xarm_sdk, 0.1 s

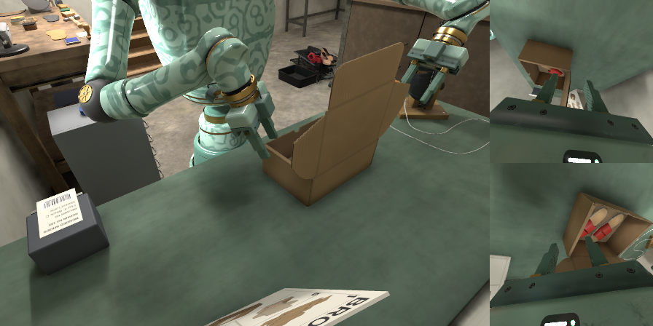R 471 -130 148, 17 34 -92, -57 80 19, 52. L 552 255 179, 2 -61 -79, 100 5 -1, 51. Base. Camera 872 -437 502, -66 41 -63, 55 83 -5
right.set_servo_cartesian([471.3, -129.7, 148.3, 168.3, 19.4, -148.5])
right.set_gripper_position(398)
left.set_servo_cartesian([552.3, 254.9, 178.9, -179.2, 37.7, 93.4])
left.set_gripper_position(390)
base.move(0.0, 0.0, 0.0)

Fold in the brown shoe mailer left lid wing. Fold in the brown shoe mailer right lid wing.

right.set_servo_cartesian([478.2, -153.9, 152.4, 169.2, 24.7, -133.6])
left.set_servo_cartesian([552.5, 255.0, 178.9, -179.2, 37.7, 93.4])
